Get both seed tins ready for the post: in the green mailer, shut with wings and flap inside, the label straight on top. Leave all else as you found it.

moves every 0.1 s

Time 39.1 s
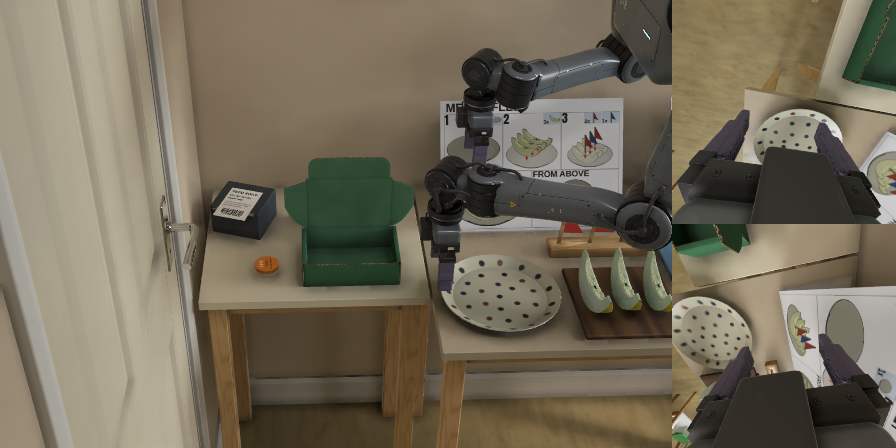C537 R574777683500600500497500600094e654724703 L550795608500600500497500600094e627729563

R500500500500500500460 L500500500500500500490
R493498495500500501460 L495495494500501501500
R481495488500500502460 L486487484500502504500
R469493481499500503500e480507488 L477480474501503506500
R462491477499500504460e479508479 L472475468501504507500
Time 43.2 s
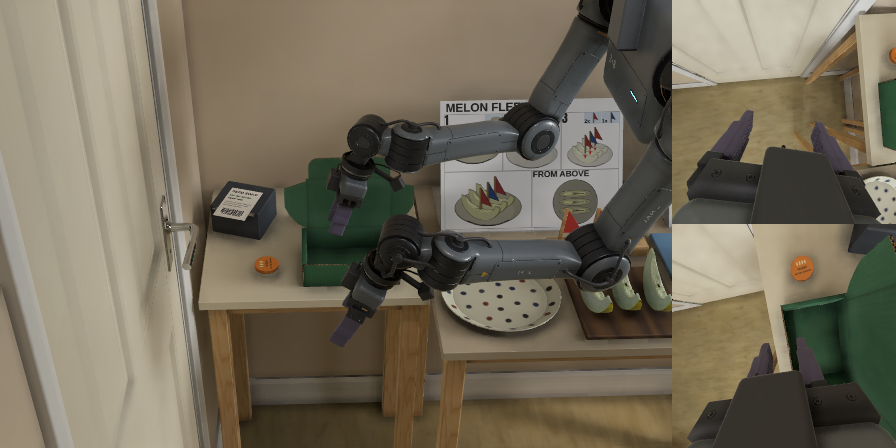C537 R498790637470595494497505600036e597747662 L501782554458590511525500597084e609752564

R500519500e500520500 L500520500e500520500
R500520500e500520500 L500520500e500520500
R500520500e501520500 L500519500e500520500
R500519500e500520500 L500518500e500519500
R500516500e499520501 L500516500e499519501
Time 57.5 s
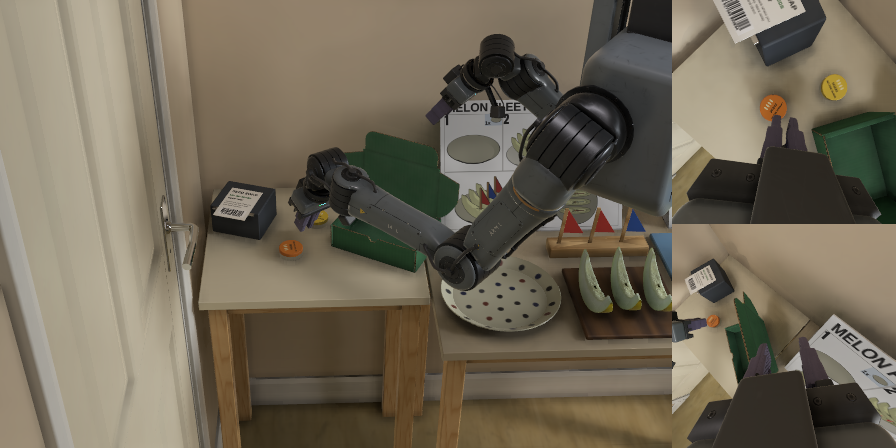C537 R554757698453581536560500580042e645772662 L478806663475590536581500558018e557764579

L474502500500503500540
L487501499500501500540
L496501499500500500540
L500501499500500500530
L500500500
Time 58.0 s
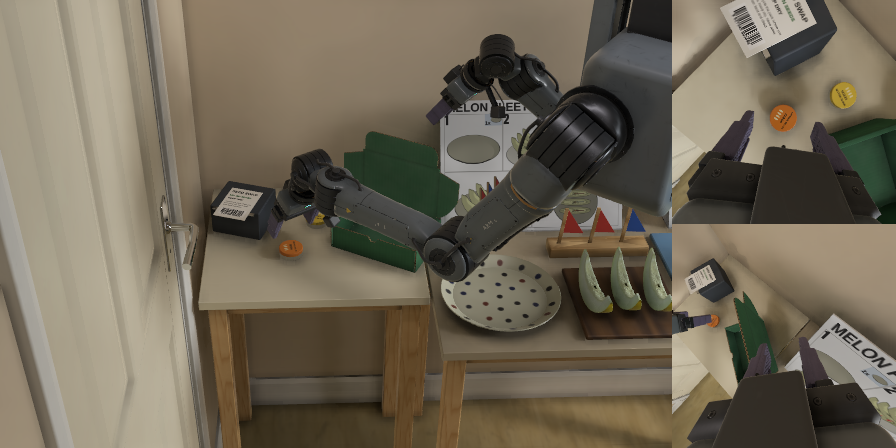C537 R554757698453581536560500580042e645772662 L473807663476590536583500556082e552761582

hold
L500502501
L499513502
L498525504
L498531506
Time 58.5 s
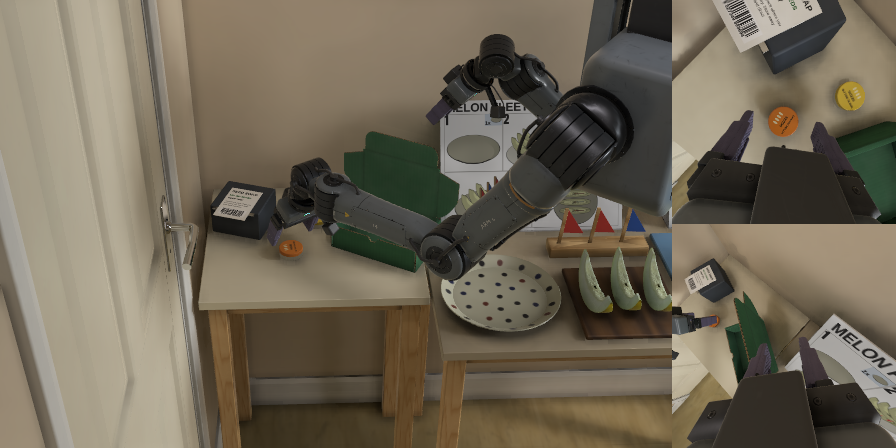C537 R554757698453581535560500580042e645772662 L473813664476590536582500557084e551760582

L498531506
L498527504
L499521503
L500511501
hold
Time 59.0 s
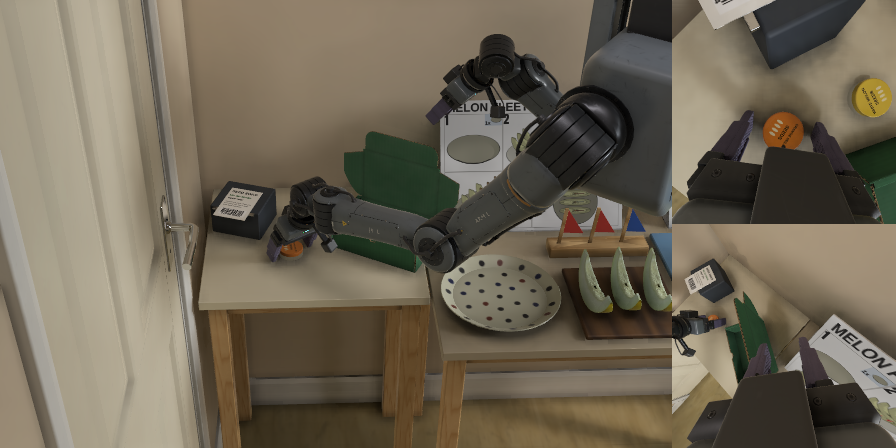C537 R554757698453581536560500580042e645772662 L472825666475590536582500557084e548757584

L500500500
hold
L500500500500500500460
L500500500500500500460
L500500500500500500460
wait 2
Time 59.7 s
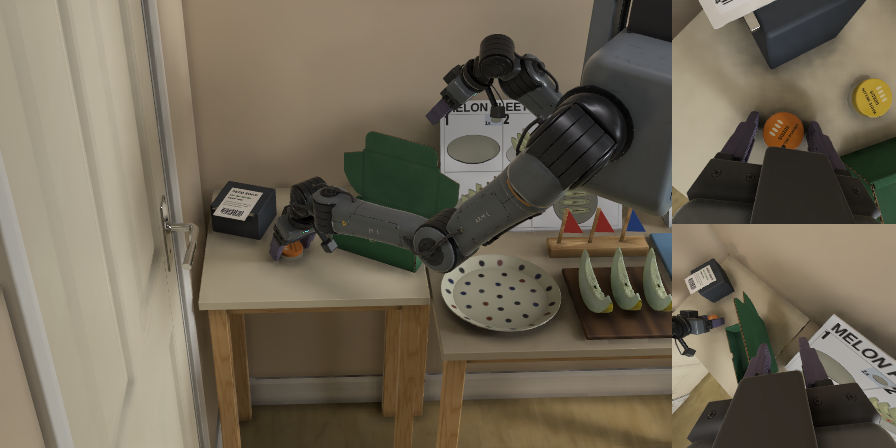C537 R554757698453581535560500580042e645772662 L472825666475590536582500557062e548757584

L500500500500500500460
L500500500500500500460
L500500500500500500490
L500498500500500500490
L500486500500500500490
L501472500
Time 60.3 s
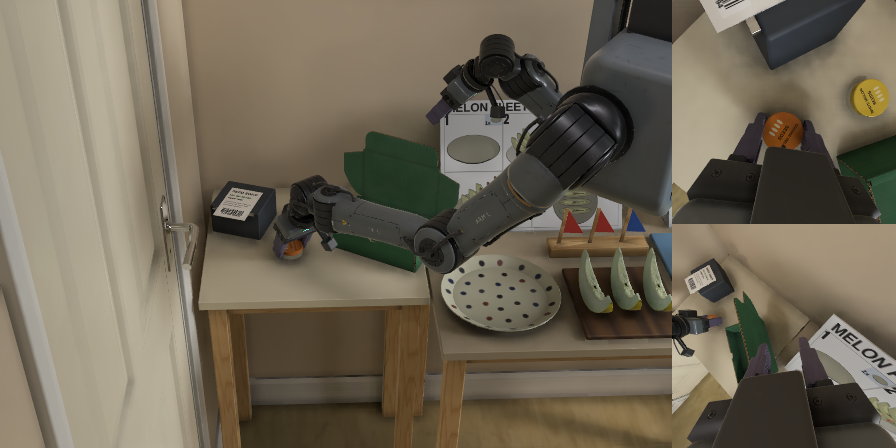C537 R554757698453581535560500580042e645772662 L472823666475590536582500557051e548758583

L503461501
L508457502500499500500
L522465503500498500500
L536478505500498500500
L545491506500497500500
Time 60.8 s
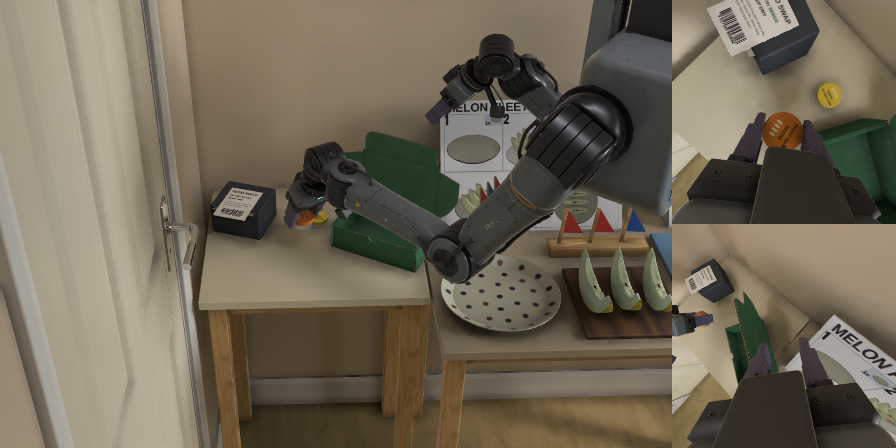C537 R553757698453581535560500580042e645772662 L479805667474590536581500558051e556763581

L548498507500497499500
L548501507500497499500
L548501507500497500500
L548502506500497500500
L548502506500497500500
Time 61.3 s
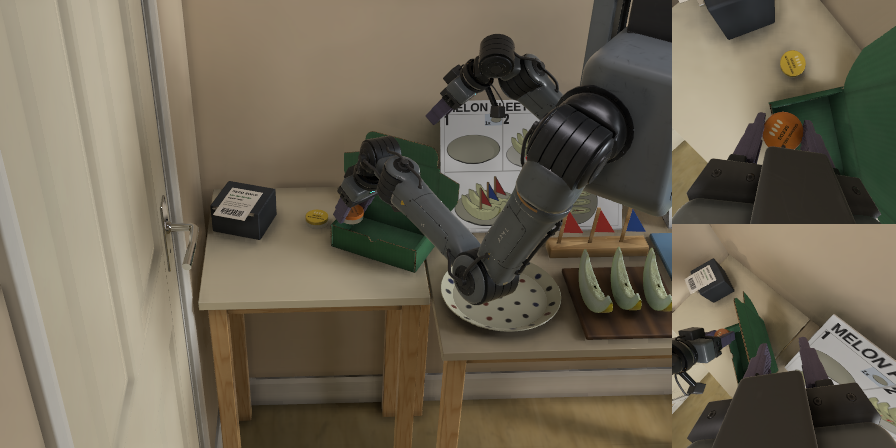C537 R554757698453581535560500580042e645772662 L506803670472590534578500563051e565769573

L547501507500497500500
L545501506500497500500
L538501505
L529501504499499499500
L515500502
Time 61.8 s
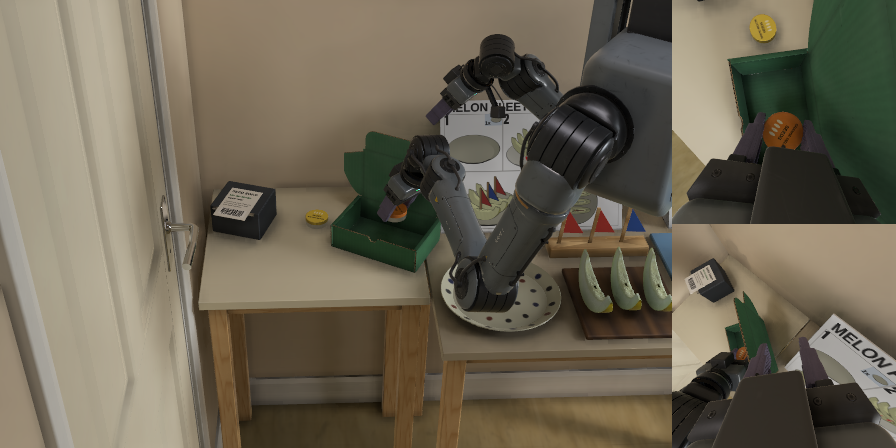C537 R554757698453581535560500580042e645772662 L530804673470590533574500567051e564770568

L504500501500499500500
hold
hold
hold
hold
L499513500
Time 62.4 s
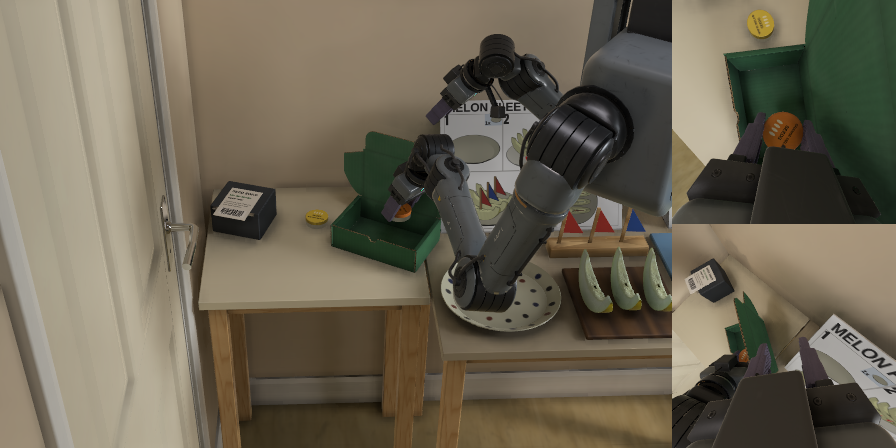C537 R554757698453581535560500580042e645772662 L532804673470590532573500568051e564769568

L499528500
L500535500
L500535500
L500530500
L500521500500500500515
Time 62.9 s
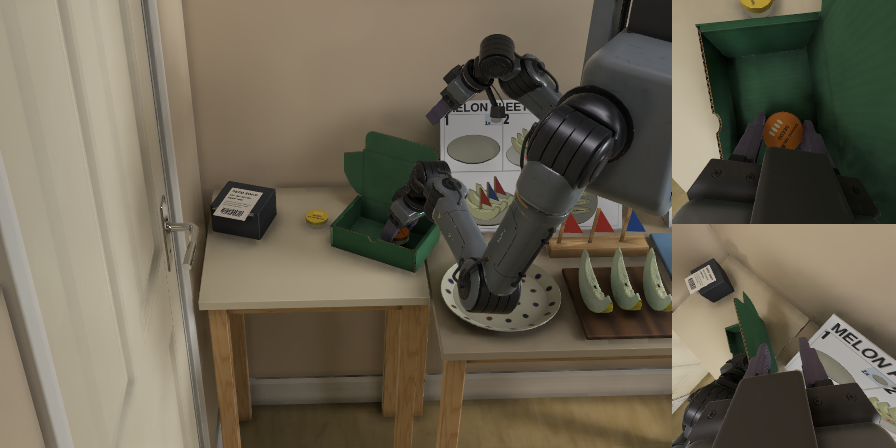C537 R554757698453581535560500580042e645772662 L532822673470590532573500568051e566770567

L500510500
L499503500
hold
hold
hold
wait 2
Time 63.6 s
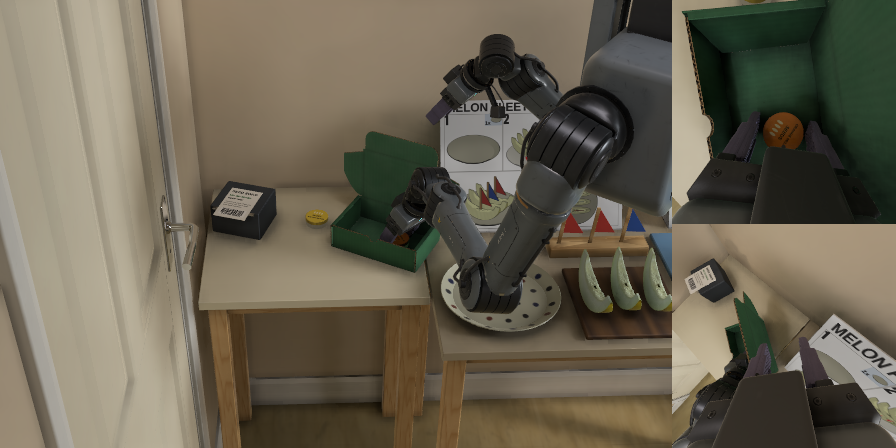C537 R554757698453581535560500580042e645772662 L531824673470590532573500568066e566770568

L500486500
L500471500
L498461500
L494458500500500500518
L479468499501498500500
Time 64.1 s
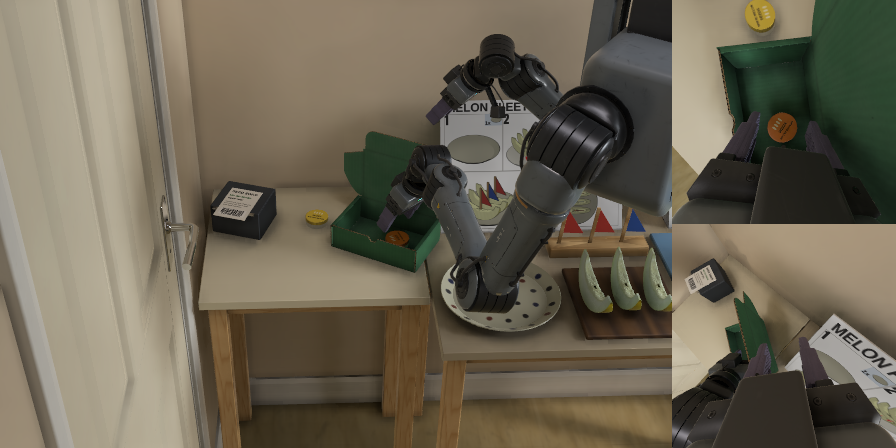C537 R554757698453581535560500580042e645772662 L530808673470590532573500568066e564770568

L463482499501496501500
L454494502501494502500
L452500508501494502500
L456503517501494502500
L460503525502494502500
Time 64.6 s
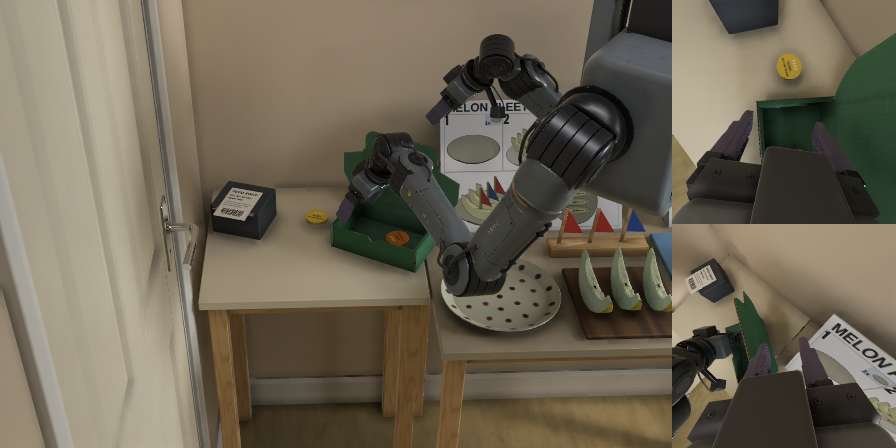C537 R554757698453581535560500580042e645772662 L509804676465589531567500574084e559765576

L463503531502494502500
L467503532502494502500
L473503528501495501500
L480502520501496501500
L490501511
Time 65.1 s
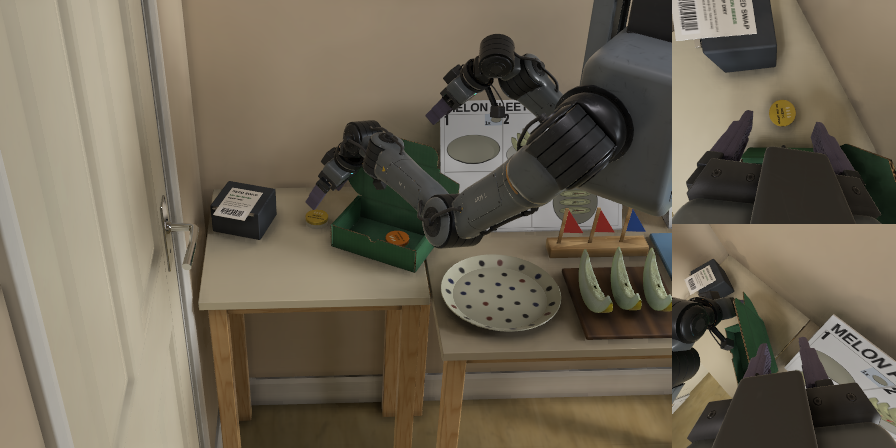C537 R554757698453581536560500580042e645772662 L490806692460587529558500581084e552753595

hold
hold
hold
L496513502
L493526504
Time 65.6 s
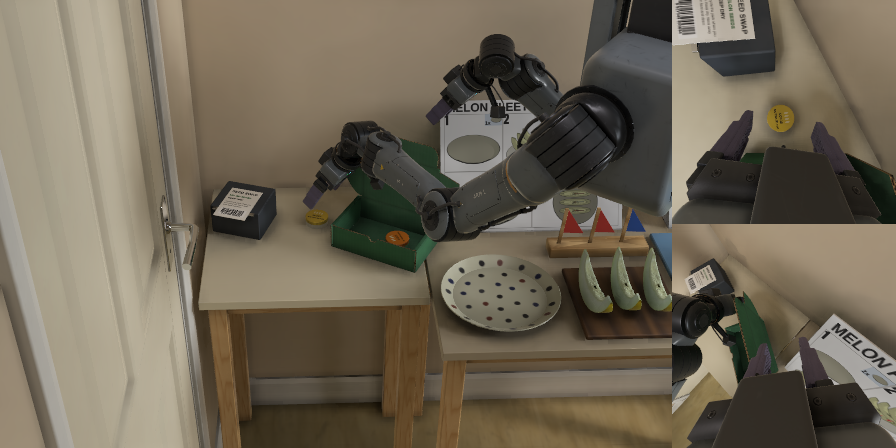C537 R554757698453581535560500580042e645772662 L489809693459587529558500581084e551751597

L493531505
L493530505
L495527504
L497521503
L499511501
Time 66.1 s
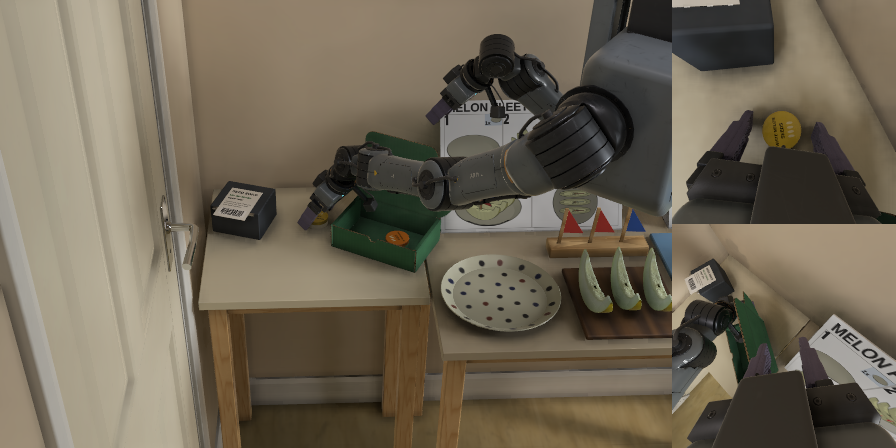C537 R554757698453581536560500580042e645772662 L486823696459587529558500581084e550741608

L500503500
hold
hold
L500499500500500500460
L500500500500500500460
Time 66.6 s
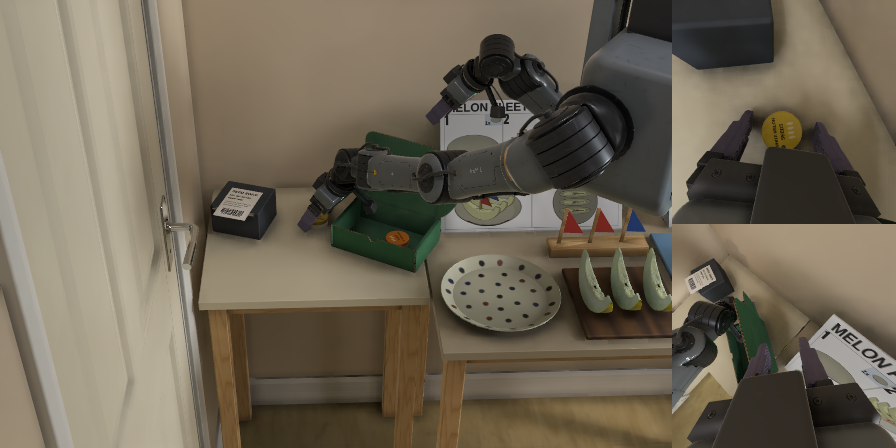C537 R554757698453581536560500580042e645772662 L486825696459586529558500581084e550740608

L500501500500500500460
L500500500
L500499500500500500460
L500500500500500500460
L499498500500500500490
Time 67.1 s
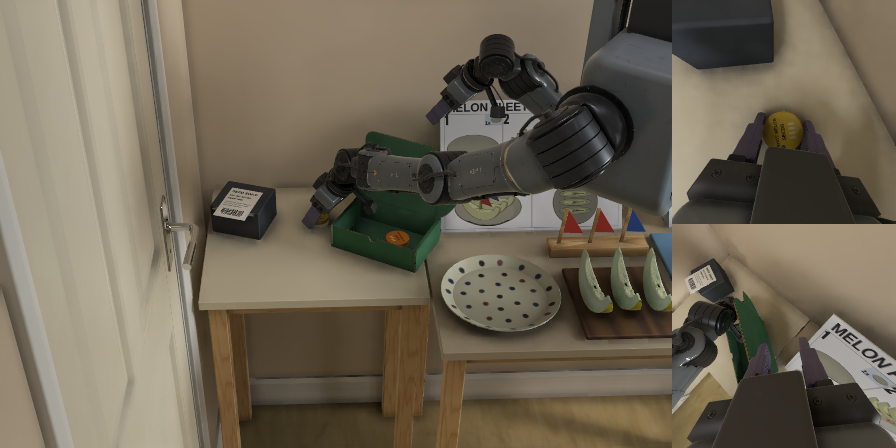C537 R554757698453581535560500580042e645772662 L486825696459586529558500581052e550740609

L499486500500500500490
L500472499500500500490
L503461498500501500500
L506457498500503500500
L515465495500509500500
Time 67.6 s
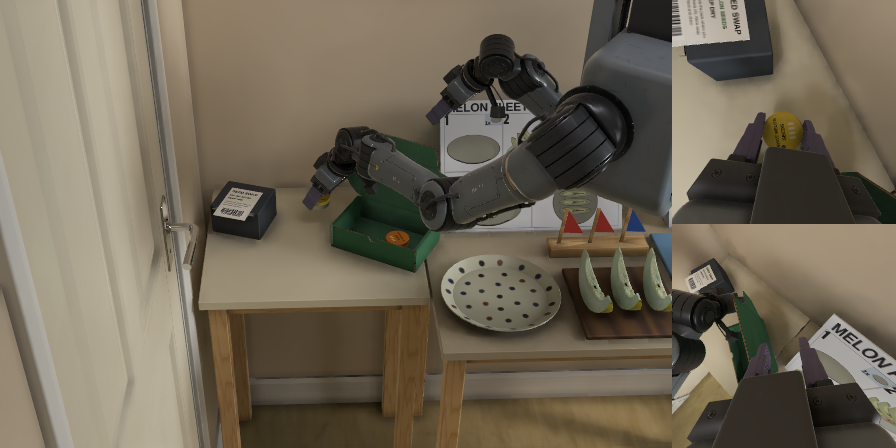C537 R554757698453581535560500580042e645772662 L487809695460586531560500580052e551750599

L525478490499514500500
L530491486499516500500
L531499486500517500500e514522473
L531502487500518500500
L531502487500518500500
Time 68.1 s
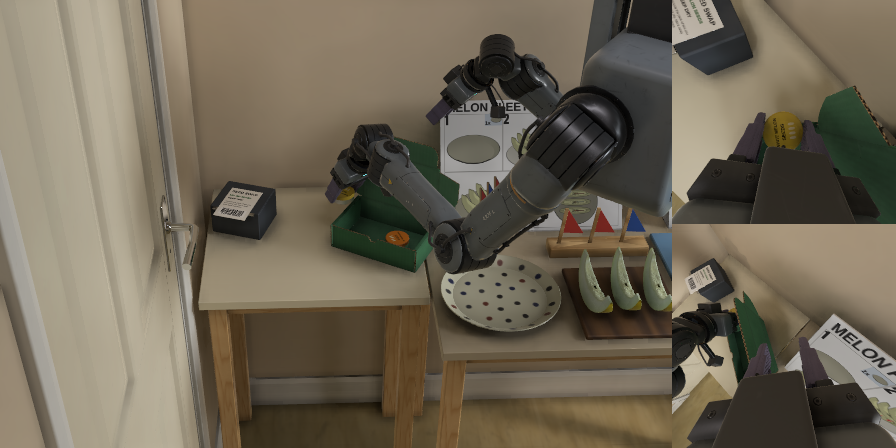C537 R554757698453581535560500580042e645772662 L503803688470586541581501558052e558762584

L532502487500518499500
L531502487500517499500
L525502489500514500500
L518502492500510500500
L510501497500505499500
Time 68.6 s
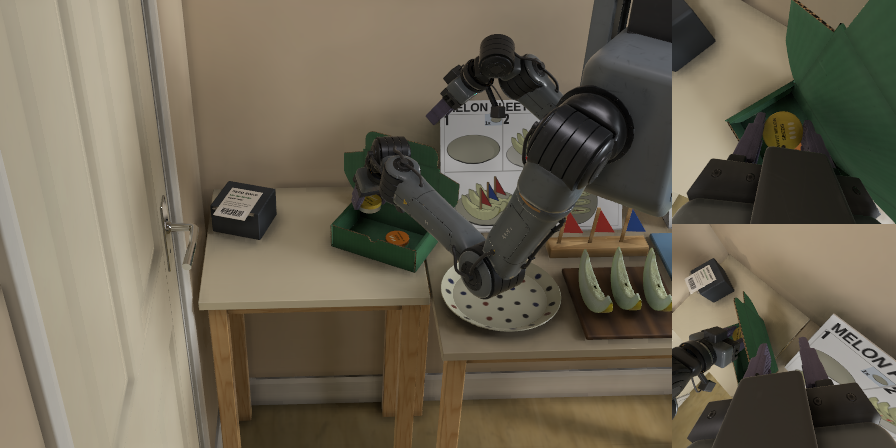C537 R554757698453581535560500580042e645772662 L517804681483586547594500533052e569768577

L503500500
hold
hold
L500514500
L501529501
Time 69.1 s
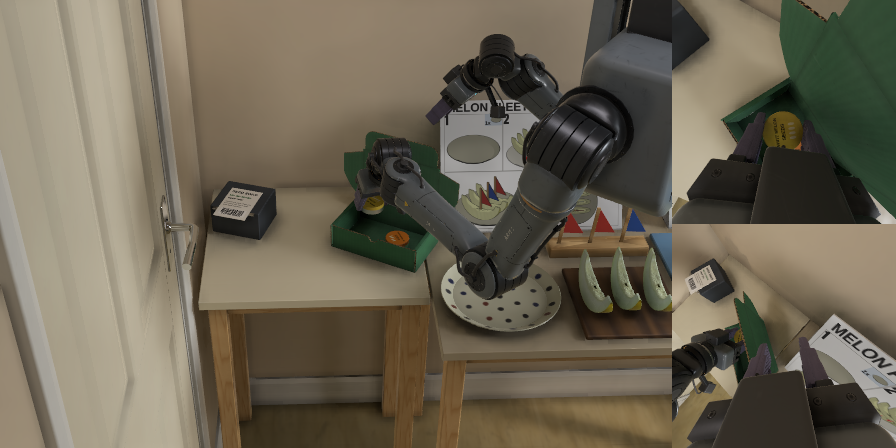C537 R554757698453581535560500580042e645772662 L518806682484587547595500532052e569768577

L501536501
L500535501
L499529500
L500521500500501501514
L500511500
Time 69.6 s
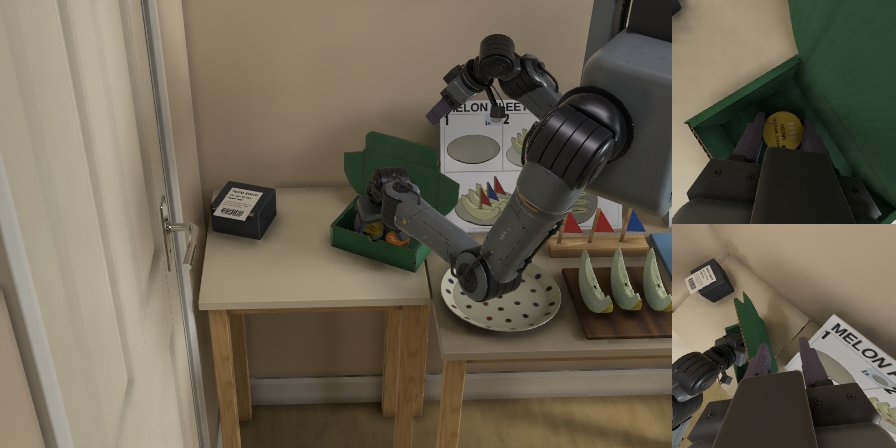C537 R554757698453581536560500580042e645772662 L518822682484587547595500532052e566768575

L500503499500500500500
hold
L501500500
hold
hold
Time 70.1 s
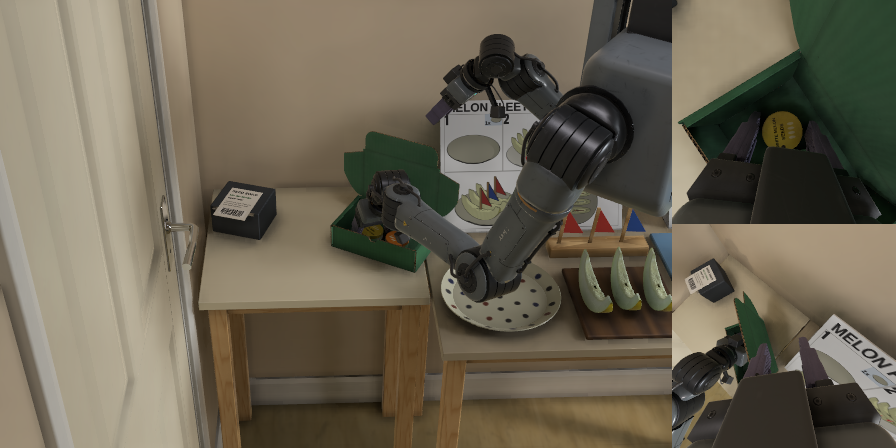C537 R554757698453581535560500580042e645772662 L518824682484587547595500532066e566768575

hold
hold
R499499497
R497499492501498500500e503499509
R495500486501497500500e506498516
R495502481501497500500e507497519
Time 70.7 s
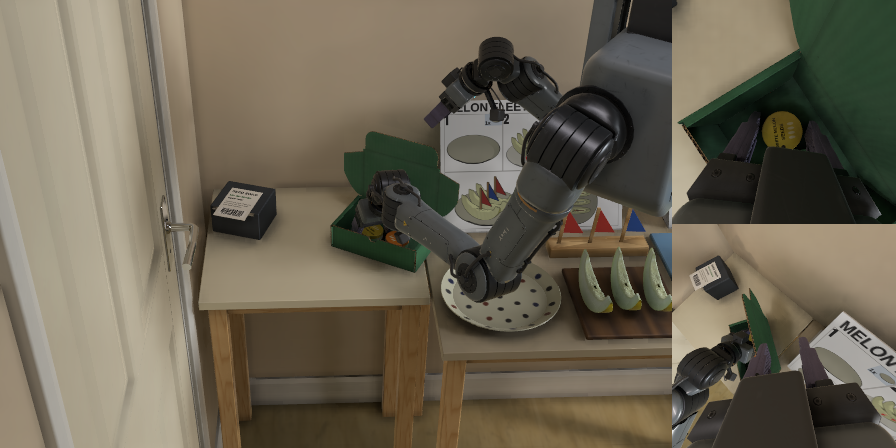C537 R552757693452581535558499581042e646771666 L518824682484587547595500532066e566768575

R496505477502496499500e509495523
R499509474502495498500e511494526
R504516472501495497500e512493528
R509522472500496496500e514491529
R516528474500496494500e515489529
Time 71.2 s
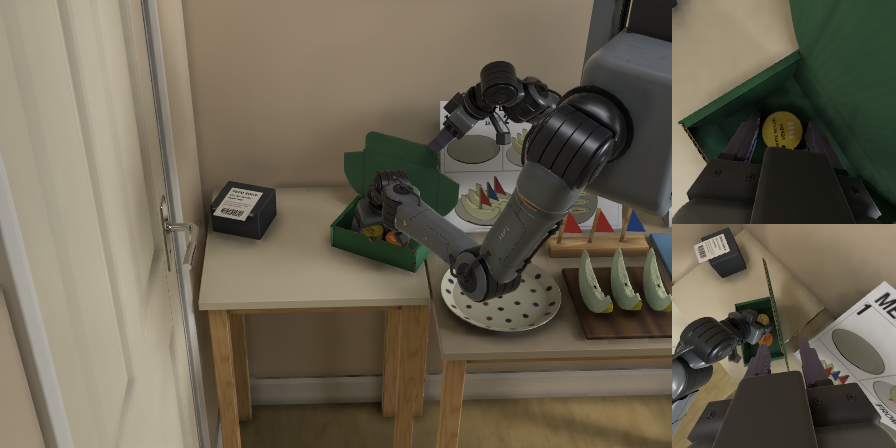C537 R554766678454582533551494586042e653767681 L518824682484587547595500532066e566768575

R522532478500497493500e516488528
R527534482499498492500e516488526
R529533487499499492500e515488523
R530531492500500492500e515488520
R528526496500501493500e513489516
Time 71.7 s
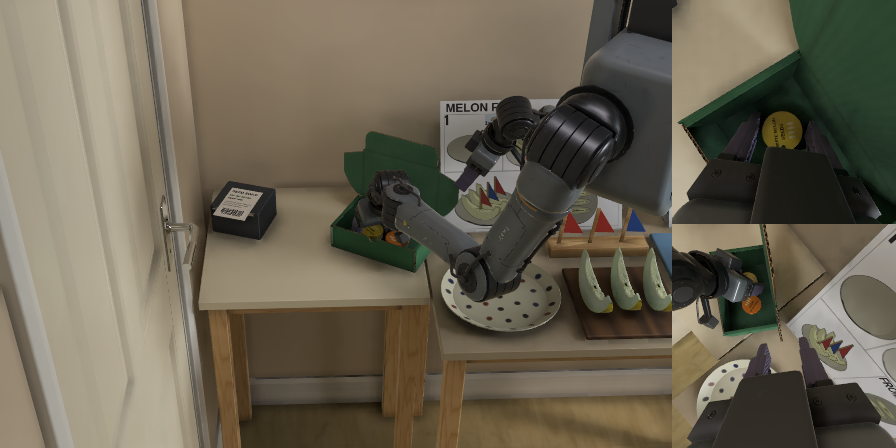C537 R568782671465588532548487587042e662760696 L518824682484587547595500532066e566768575

R523520498499501495500e510492512
R516513499499501496500e506495507
R508506500
R502502500
hold
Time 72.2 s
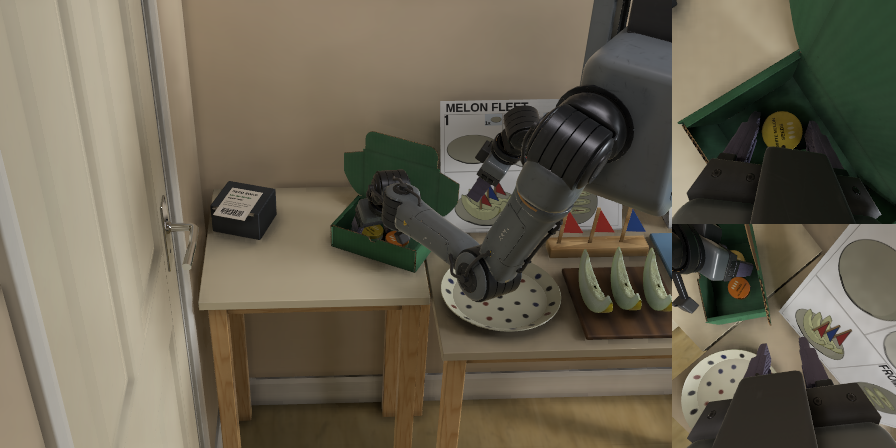C537 R575789670470590532549485586042e665757699 L518824682484587547595500532066e566768575

hold
R493501497499500497500 L500494500
R486502495497499495500 L500489500
R480502498497500497500 L498484499
R479502504498500498500 L499481499
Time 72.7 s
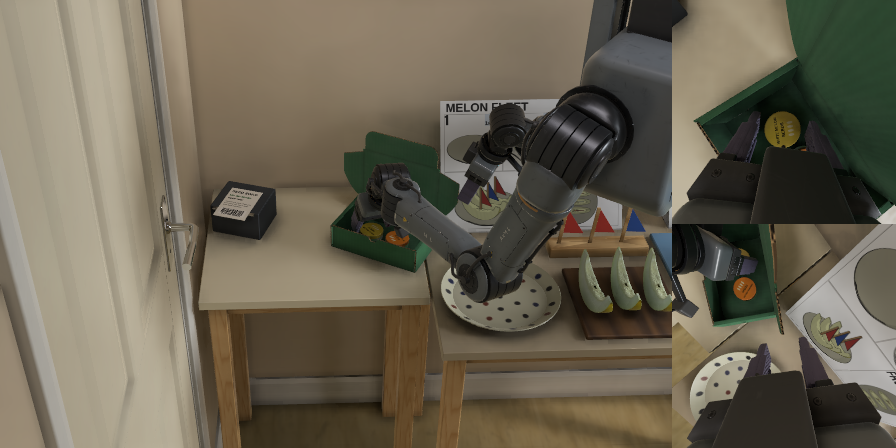C537 R569790670475592529547486587042e660762693 L518818681484587547595500532066e567768575

R480501508 L501477501
R484500508500500500465 L500475501
R490499504 L498476498
R496499500 L495478494499502500479
R499500498 L492482489498503501500
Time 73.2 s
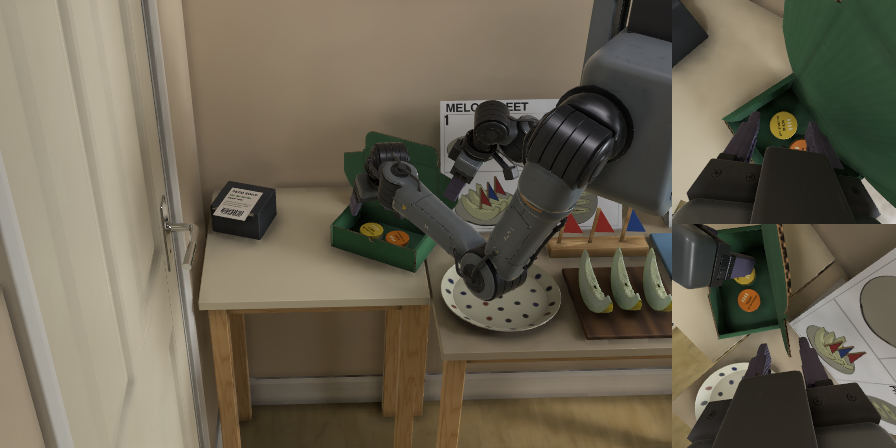C537 R563789672475593528547486587042e655764689 L517806680485587547595501530066e569768577

R499501496 L489486485497504502500
R498500496 L487491482496505502500
R498500497 L485494480496505502500
R497500500501497499500 L485496480496506502500
R495500503501493499500 L485496480496506502500
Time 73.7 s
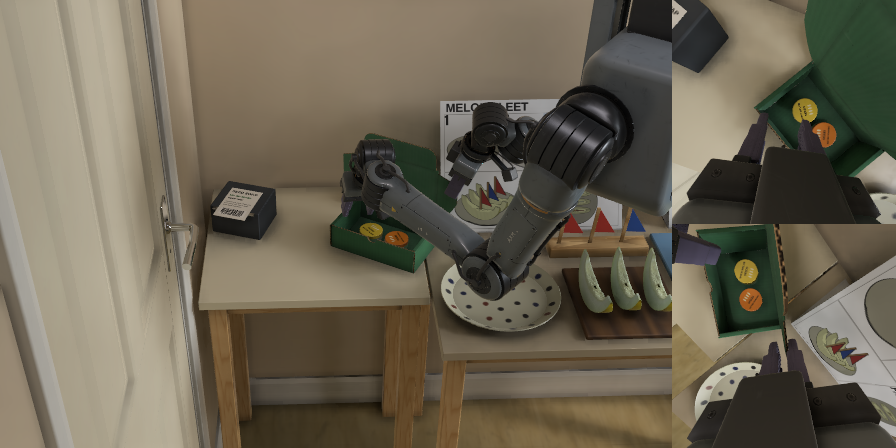C537 R561790671475593528544485588007e654764689 L509801669485589542598507520045e570768578

R492500505501489500500 L485495481497505502500
R490500507502486499497 L485495480497505502500
R489500508502485499500 L486496480496505502500
R488500508502485499505 L485495480496505502500
R488500508503485499500 L485495480496506503500
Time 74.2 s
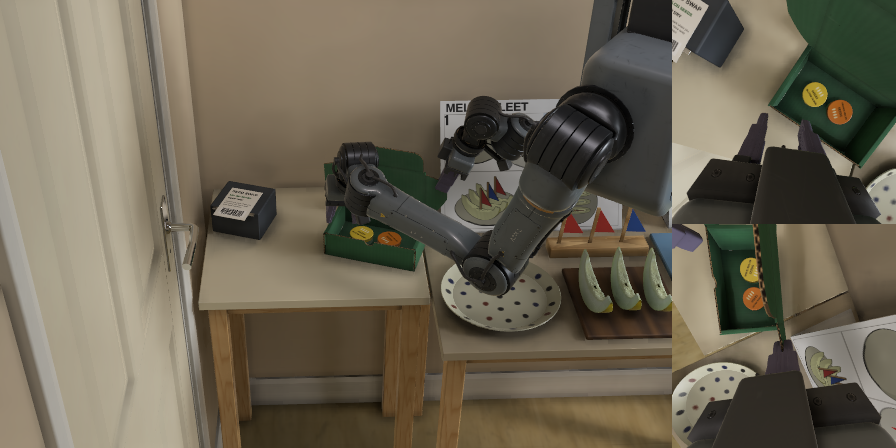C537 R556790675470592523522483596002e655768680 L501799659486591539599511510045e570767580

R487500509503485499500 L485495480496506503500
R487501509503485499500 L485496480496505502500
R487501509503485498497 L485496480496505502500
R486500509503485497500 L485495481496505502500
R486500509503486496500 L485495481496505502500
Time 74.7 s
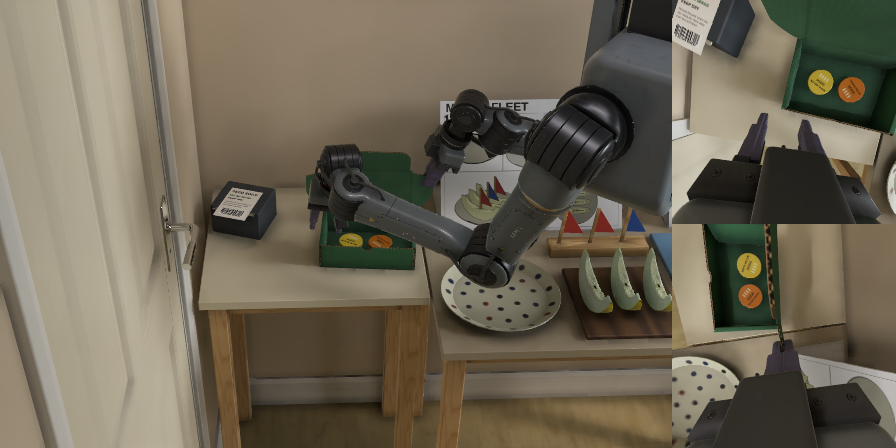C537 R549790680467593518492478597004e650771668 L493796648485593534599516499045e568766583

R486500509503486496500 L485495480496506502500
R488501509503487496505 L486495481496505502500
R493501505502492497500 L492498489
hold
L500500500500500500500
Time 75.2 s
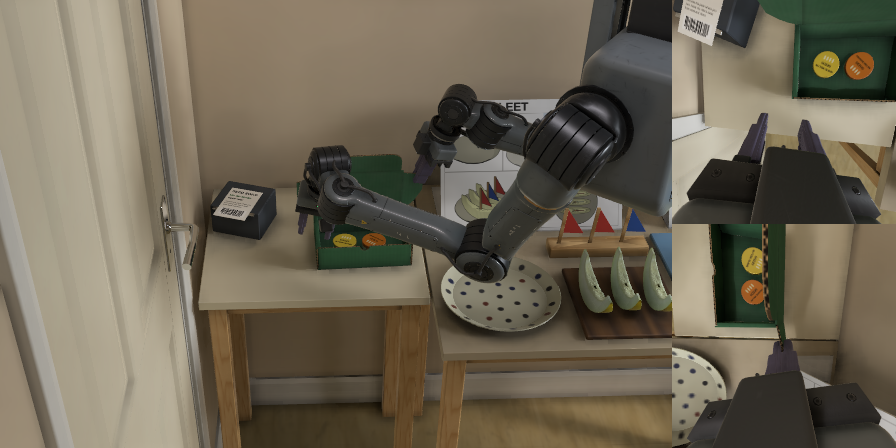C537 R544790683468594515474476593004e644771663 L487795641485594530598519491045e566764585

hold
R500500500501500499497
hold
hold
R498500501500498499508 L498499497499501500500
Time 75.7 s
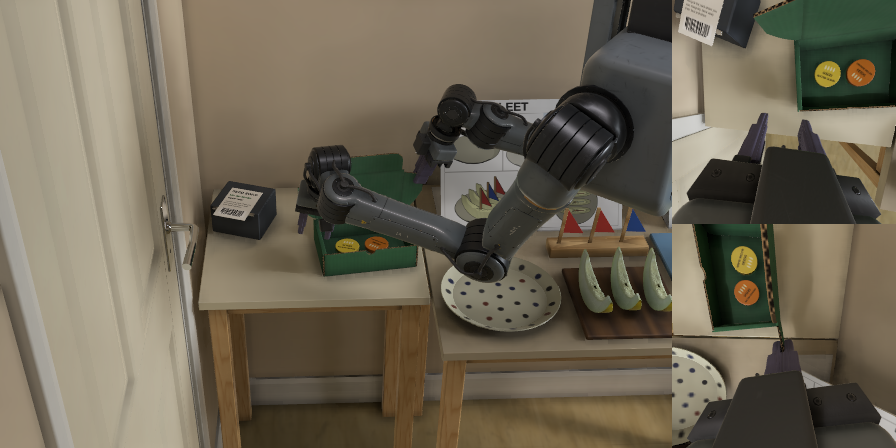C537 R544790683469594516473476593003e644771664 L487794641485594530598519491045e566764585

R495500503501495499490 L495498493499502501500
R493500505502493498505 L492497491498503502500
R495500504 L495499493
hold
hold
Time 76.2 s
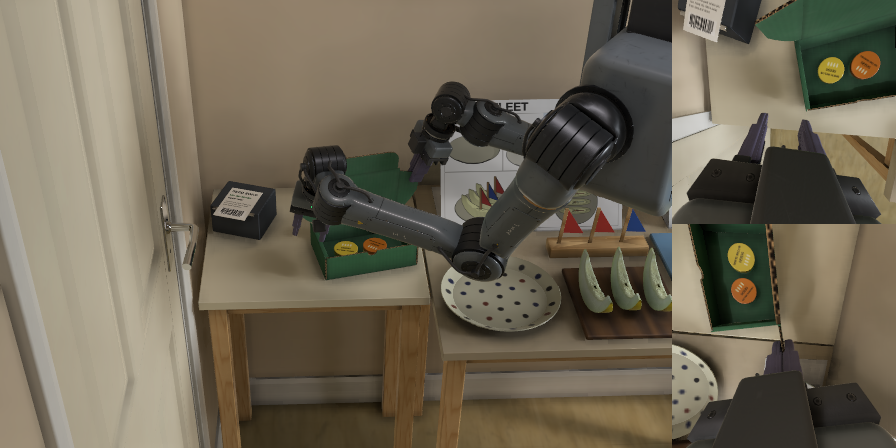C537 R542790685470594515466475591005e641771663 L484794638484595528597520488045e565764585

R501500500499501497505
R500500501499503494500
R499498502498505492500
R500498502498506491500
R500499501499504494500
